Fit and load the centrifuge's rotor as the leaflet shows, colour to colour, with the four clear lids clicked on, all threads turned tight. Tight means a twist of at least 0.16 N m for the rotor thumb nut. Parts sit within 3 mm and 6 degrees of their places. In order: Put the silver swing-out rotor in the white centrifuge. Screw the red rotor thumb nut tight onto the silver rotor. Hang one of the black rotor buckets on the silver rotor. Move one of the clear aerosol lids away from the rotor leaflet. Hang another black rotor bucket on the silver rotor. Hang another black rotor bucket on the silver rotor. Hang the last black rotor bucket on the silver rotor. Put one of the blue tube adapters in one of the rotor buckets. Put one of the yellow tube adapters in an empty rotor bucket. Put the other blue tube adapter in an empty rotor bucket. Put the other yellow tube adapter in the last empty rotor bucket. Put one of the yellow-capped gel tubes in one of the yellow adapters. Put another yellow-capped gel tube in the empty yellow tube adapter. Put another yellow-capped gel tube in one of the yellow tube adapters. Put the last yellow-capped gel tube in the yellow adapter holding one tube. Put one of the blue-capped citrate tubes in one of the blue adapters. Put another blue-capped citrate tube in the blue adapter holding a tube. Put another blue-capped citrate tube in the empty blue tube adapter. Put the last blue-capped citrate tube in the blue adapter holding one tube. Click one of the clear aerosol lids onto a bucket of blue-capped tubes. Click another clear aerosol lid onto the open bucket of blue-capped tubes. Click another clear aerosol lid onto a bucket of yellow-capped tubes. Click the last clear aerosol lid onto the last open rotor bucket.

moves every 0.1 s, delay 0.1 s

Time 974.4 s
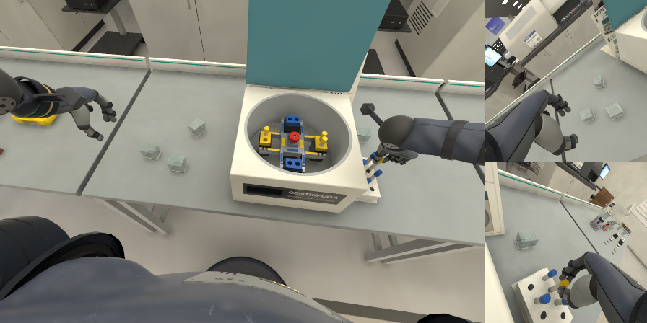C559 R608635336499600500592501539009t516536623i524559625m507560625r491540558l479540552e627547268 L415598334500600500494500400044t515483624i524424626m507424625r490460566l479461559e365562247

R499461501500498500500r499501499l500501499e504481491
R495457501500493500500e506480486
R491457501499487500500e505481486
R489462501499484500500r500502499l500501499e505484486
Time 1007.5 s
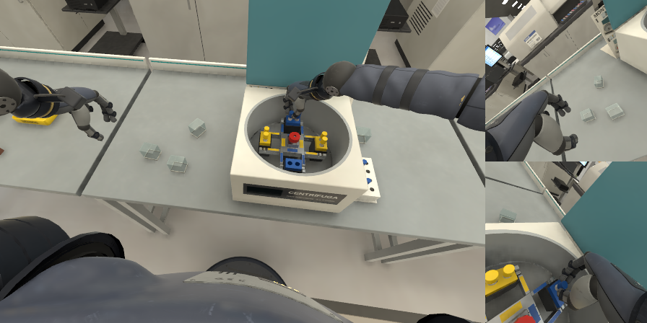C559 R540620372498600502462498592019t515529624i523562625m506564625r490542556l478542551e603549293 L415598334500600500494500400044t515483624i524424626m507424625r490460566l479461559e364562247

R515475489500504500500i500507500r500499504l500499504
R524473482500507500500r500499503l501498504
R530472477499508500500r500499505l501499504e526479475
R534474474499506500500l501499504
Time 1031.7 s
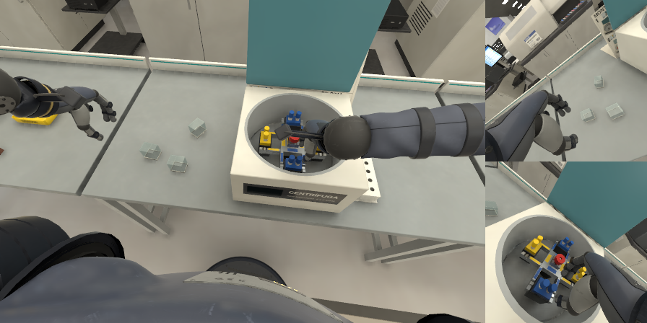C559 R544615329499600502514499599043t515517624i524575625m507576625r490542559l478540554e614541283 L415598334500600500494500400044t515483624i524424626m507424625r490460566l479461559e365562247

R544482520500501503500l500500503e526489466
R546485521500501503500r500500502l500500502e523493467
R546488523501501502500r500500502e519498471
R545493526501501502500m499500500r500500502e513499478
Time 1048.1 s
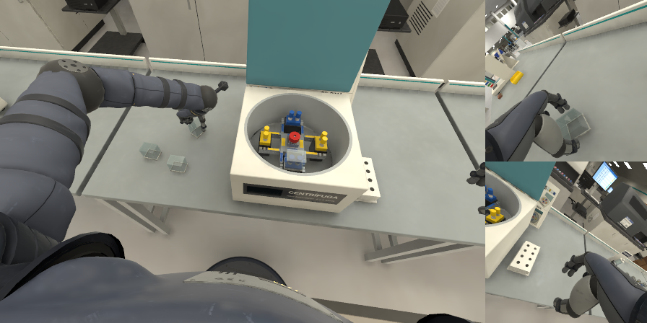C559 R620597289500600500535500594050t515514624i524578625m506580625r490541566l478539559e629565189 L455655388500600500579500438059t515490624i524416626m507416625r490460566l479461559e423563327

hold
L500501499t500490500i500508500m500508500
L500502499t500486500i500512500m500512500
Li500512500m500512500
Lt500490500i500511500m500511500
Lt501501500i500501500m499500500
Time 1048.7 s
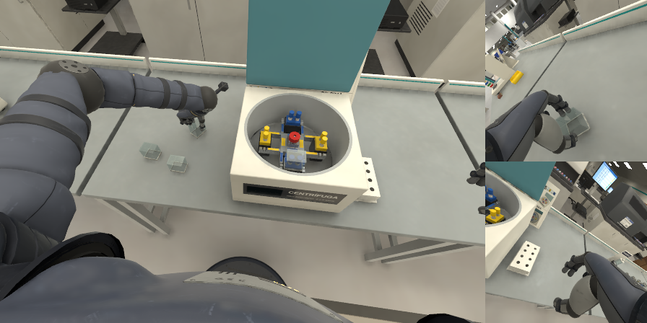C559 R620597289500600500535500594050t515514624i524578625m506580625r490541566l478539559e629565189 L455655387500600500579500438038t515479624i524427626m507427625r490460566l479461559e423563327

Lt501492499i499503499m499502499r500500499l500500499
Lt502483496i499506498m499505497r500500497l501500497
Lt502478494i499510497m500509496
Lm500509497r500500497l501499497
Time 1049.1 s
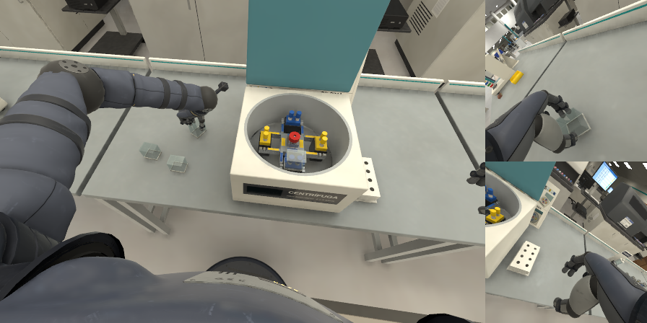C559 R620597289500600500535500594050t515514624i524578625m506580625r490541566l478539559e629565189 L455655387500600500579500438036t515479624i524428626m506428625r490460565l479461558e423563327

Lt501479494i499513497m500511497r500500497
L500498500r500500497l500500498
L500491500r500500497l500500498
L500482500
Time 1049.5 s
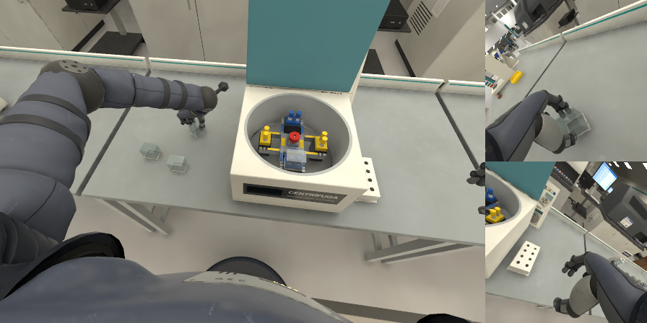C559 R620597289500600500535500594050t515514624i524578625m506580625r490541566l478539559e629565189 L455655387500600500579500438035t515478624i524429625m506428625r490460561l479460555e423563327

L500472500501500500500r500499497l500499498
L501463500501501500500
L506456498500503500500e489474498
L512453496499506500500r500499499l500499498e492471499
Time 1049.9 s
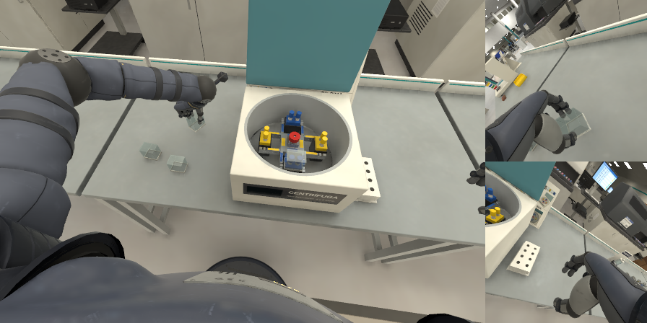C559 R620597289500600500535500594050t515514624i524578625m506580625r490541566l478539559e629565189 L455644387500600501578500438035t514478624i524429625m507428625r490459558l479459553e419557326

L521454494500510500500e496474499
L528458492500513500500e499477499
L532461491500516500500t503478495r499499499e503479500
L535463490499517500500e505480500
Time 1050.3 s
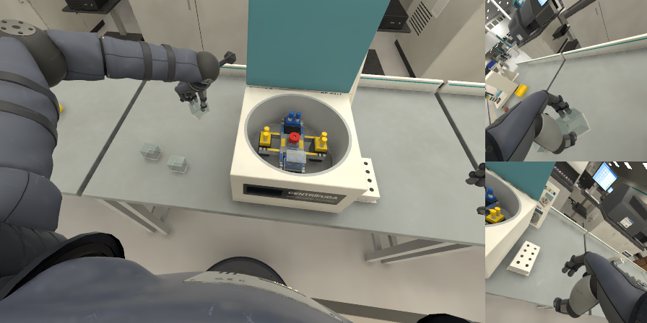C559 R620598289500600500535500593050t515514624i524578625m506580625r490541566l478539559e629565189 L465622384500600501566500425035t514478624i524429625m507428625r490458557l478459551e417544326

L538465489499516500500e508483501
L539467489500516500500e512484502
L540470490500515500500e514484502
L543472491500514500500e520484503
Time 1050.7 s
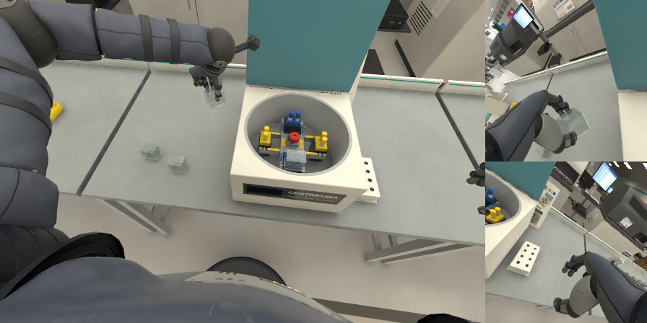C559 R620597289500600500535500593050t515514624i524578625m506580625r490541566l478539559e629565189 L482607380500600500546500411035t515478624i524429625m507429625r490458556l478458551e422536326

L546477491500512500500
L547482491500511500500
L549487493500511499500
L550493494500512499500e534497504
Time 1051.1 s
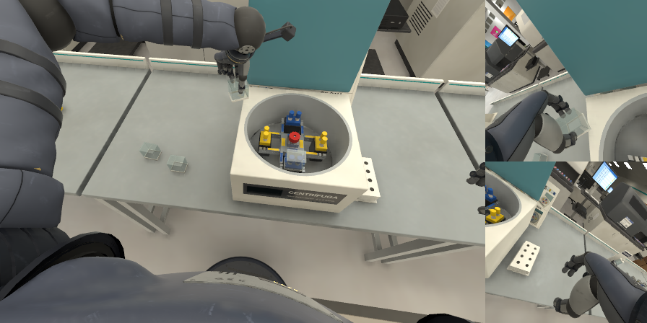C559 R620597289500600500535500593050t515514624i524578625m506580625r490541566l478539559e629565189 L499598376500600500531500405035t515478624i524429625m507429625r490458556l478458551e431533328

L551500494500514500500e536500503
L551504495500515500500e535504502
L551509496500516499500e535510502
L549511497500516499500e533513501
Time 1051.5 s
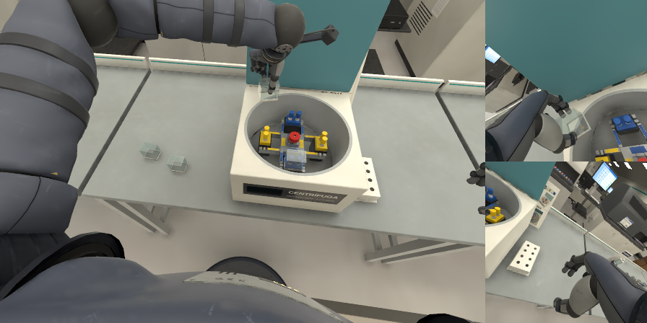C559 R620597289500600500535500593050t515514624i524578625m506580625r490541566l478539559e629565189 L522597374500600500511500401035t515478624i524429625m507429625r490458556l478458551e447533329

L544514497500515500500e531513499
L537515497501512499500e527511498
L522517498501507499500
L507518499
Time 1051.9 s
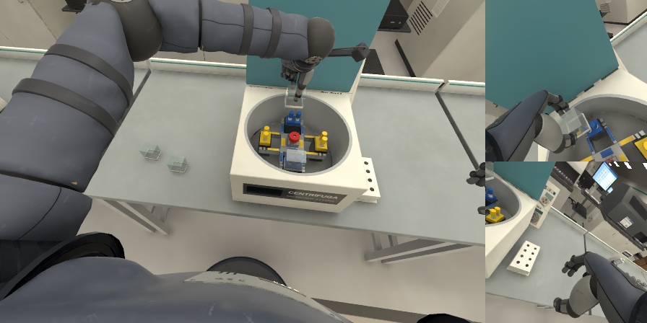C559 R620597289500600500535500593050t515514624i524578625m506580625r490541566l478539559e629565189 L541603372500600500489500401035t515478624i524429625m507429625r490458556l478458551e461538329

L500513501
L499506501
hold
hold
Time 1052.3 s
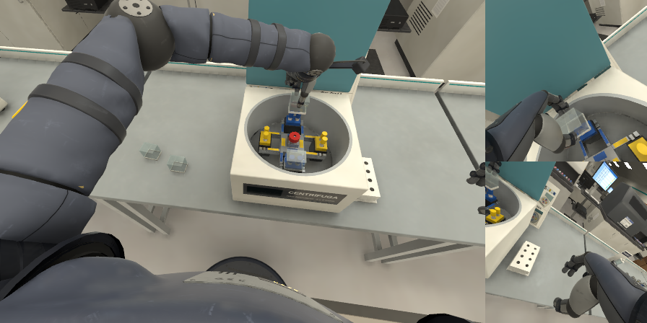C559 R620597289500600500535500594050t515514624i524578625m506580625r490541566l478539559e629565189 L544609372500600500487500401035t515478624i524429625m507429625r490458556l478458551e463542329

L500499499500501500500
hold
hold
hold
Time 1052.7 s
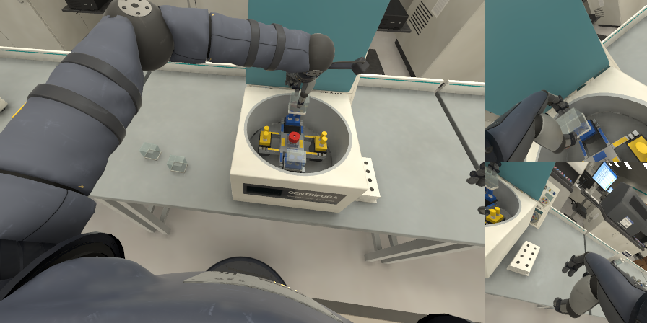C559 R620597289500600500535500594050t515514624i524578625m506580625r490541566l478539559e629565189 L544609372500600500486500401035t515478624i524429625m507429625r490458556l478458551e462542329

hold
L500501500500499500500
L499502500499499501500
L499504500499499502500
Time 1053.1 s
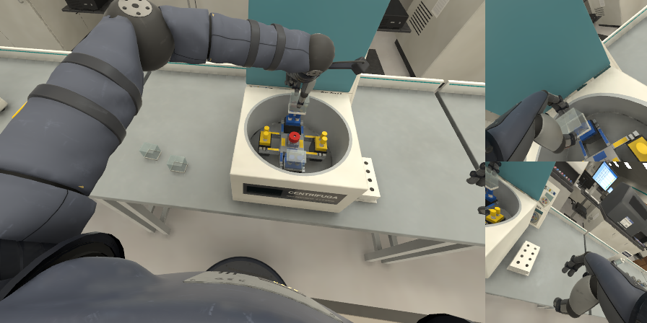C559 R620597289500600500535500593050t515514624i524578625m506580625r490541566l478539559e629565189 L543609372500600500486500401035t515478624i524429625m507429625r490458556l478458551e462542329

L499504501
L499504501500499501500
L499504500
L500505499
